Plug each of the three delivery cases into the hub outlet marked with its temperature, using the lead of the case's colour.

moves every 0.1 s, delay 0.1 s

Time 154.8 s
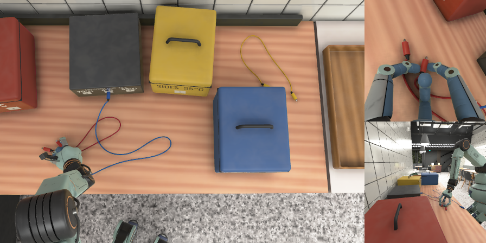C579 R387794284451568554575501567019t500481636i510506647m518489595e430667232

Rt500496499i491494496
Rt500494499i490494495
Rt500497500i488493493
Rt500500502i488494493
Rt500502502i488496493
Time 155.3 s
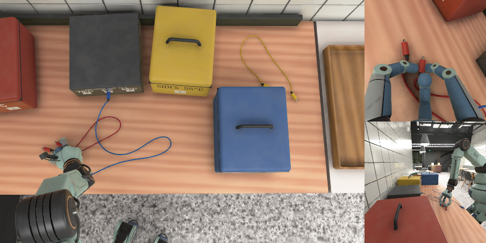C579 R387794284451568555575500566019t500476635i507503647m518489595e430667232

Rt500502502i488498493
Rt500503500i488499493
Rt500506499i488501494
Rt500513497i488501494
Rt500513496i489502495
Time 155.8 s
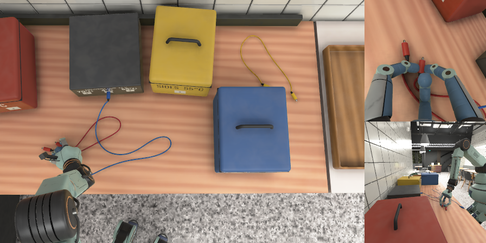C579 R387794284451568555575500567016t500479637i505503645m518489595e430667232

Rt500514495
Rt500515492i491497495
Rt500513493i492491495
Rt500509494i495486495
Rt500505496i496486496
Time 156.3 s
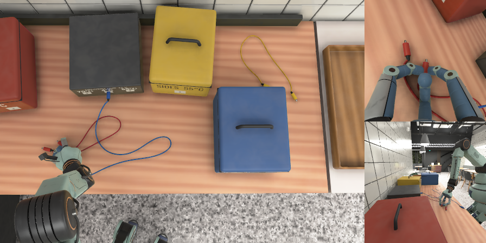C579 R387793284451568555575500567013t500488636i504510646m518489595e430666232

Rt500502497
Rt500499498
Rt500498498
Rt500498498i495488495
Rt500501498i495488496
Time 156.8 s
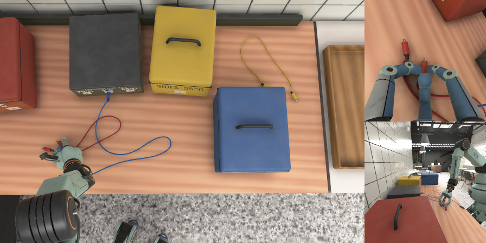C579 R388794284451568555575500566014t500484635i506506646m518489595e430666232

Rt500505497
Rt500509496i495489495
Rt500512496i495488495
Rt500512497
Rt500510500
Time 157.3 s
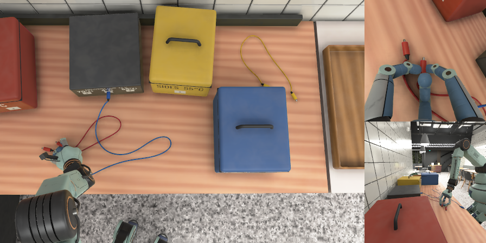C579 R387794284451568555575500566014t500483635i506505647m518489595e430667232

Rt500509501
Rt500509500
Rt500511498i495486494
Rt500515494i495486495
Rt500516492
